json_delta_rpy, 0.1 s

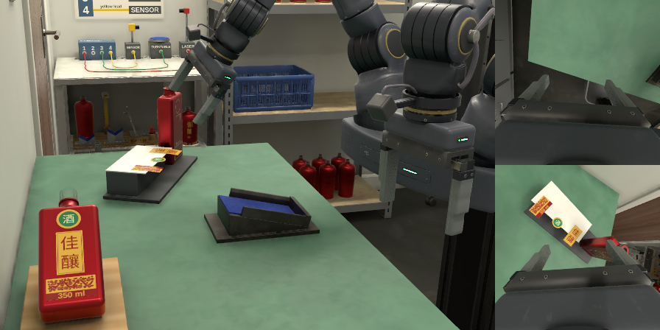R 528 -262 996, 44 -36 -82, 6 -90 43, 110. L 495 395 987, 0 0 -100, 0 -100 0, 110. Base. Camera 1059 929 1291, -47 -82 -32, -87 49 2

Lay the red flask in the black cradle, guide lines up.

{"right": {"position": {"x": -7.3, "y": -2.7, "z": 0.6}, "rotation": {"roll": 0.7, "pitch": -3.1, "yaw": -3.1}}}
